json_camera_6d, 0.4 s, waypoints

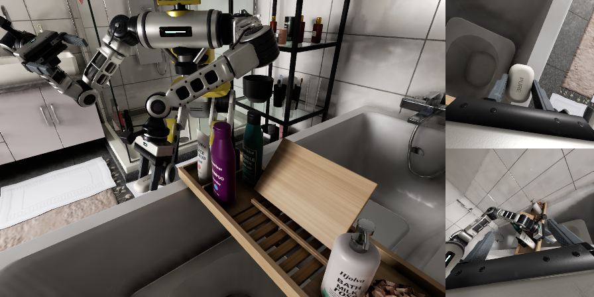R -403 -237 625, 89 30 -35, -44 77 -46, 110. L -202 88 660, -22 94 27, -70 -35 63, 49. Camera 1048, -3 -86 -50
{"right": {"position": [-0.403, -0.237, 0.625], "rotation": [-0.130, -0.564, -0.816, -0.440, 0.770, -0.462], "gripper": 0.110}, "left": {"position": [-0.202, 0.088, 0.660], "rotation": [-0.682, 0.051, -0.729, -0.697, -0.345, 0.628], "gripper": 0.049}}

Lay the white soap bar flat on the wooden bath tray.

{"right": {"position": [-0.403, -0.237, 0.625], "rotation": [-0.130, -0.564, -0.816, -0.441, 0.770, -0.462], "gripper": 0.110}, "left": {"position": [-0.127, 0.082, 0.549], "rotation": [-0.339, 0.157, -0.928, -0.936, -0.153, 0.316], "gripper": 0.039}}
